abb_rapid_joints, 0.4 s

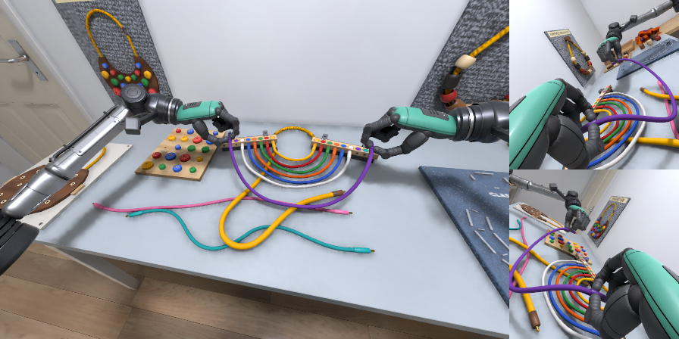R joints 76 61 -54 92 138 -58 -61, 573 -160 118, 7 57 -82, 27 78 56, 0, tips 17 38 105, 19 55 108, 7 45 63, -10 43 56, -22 42 51. L joints 67 52 -39 88 127 -66 -57, 578 148 118, 4 -57 -82, -22 79 -57, 0, tips 17 -38 106, 19 -56 108, 6 -45 63, -10 -43 56, -22 -42 51. Torso joints 124. Base. Head 10 27. Camera 217 16 379, 70 16 -69, 17 -98 -5
T_ROB_R: MoveAbsJ [75.8,61.5,-53.9,91.8,138.1,-58.2,-61.4], vmax, fine, tool0;
T_ROB_R: g_MoveTo 0.0;
T_ROB_R: Set_thumb [16.7,37.7,104.9];
T_ROB_R: Set_index [19.0,55.0,107.6];
T_ROB_R: Set_middle [6.7,44.8,62.6];
T_ROB_R: Set_ring [-10.1,42.8,55.9];
T_ROB_R: Set_little [-22.0,41.8,51.2];
T_ROB_L: MoveAbsJ [67.3,52.4,-39.1,88.5,127.3,-66.2,-57.0], vmax, fine, tool0;
T_ROB_L: g_MoveTo 0.0;
T_ROB_L: Set_thumb [17.3,-38.3,105.5];
T_ROB_L: Set_index [18.6,-55.8,108.0];
T_ROB_L: Set_middle [6.4,-44.6,62.8];
T_ROB_L: Set_ring [-10.5,-43.0,56.2];
T_ROB_L: Set_little [-21.8,-41.8,51.3];
Set_torso [124.4];
Set_base [0.0,0.0,0.0];
Set_head [10.2,27.2];

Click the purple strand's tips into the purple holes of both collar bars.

T_ROB_R: MoveAbsJ [75.4,51.1,-56.7,73.7,137.6,-62.7,-72.3], vmax, fine, tool0;
T_ROB_R: g_MoveTo 0.5;
T_ROB_R: Set_thumb [21.1,60.2,89.8];
T_ROB_R: Set_index [23.9,33.4,90.8];
T_ROB_R: Set_ring [-10.2,43.0,55.4];
T_ROB_R: Set_little [-21.4,41.4,51.3];
T_ROB_L: MoveAbsJ [69.2,42.4,-41.4,69.4,124.7,-71.2,-68.5], vmax, fine, tool0;
T_ROB_L: Set_thumb [21.6,-61.3,89.0];
T_ROB_L: Set_index [24.0,-33.1,90.6];
T_ROB_L: Set_middle [6.4,-44.6,62.7];
T_ROB_L: Set_ring [-10.7,-43.3,55.9];
T_ROB_L: Set_little [-21.2,-41.4,51.3];
Set_base [-0.1,-0.1,0.0];
Set_head [10.3,27.2];
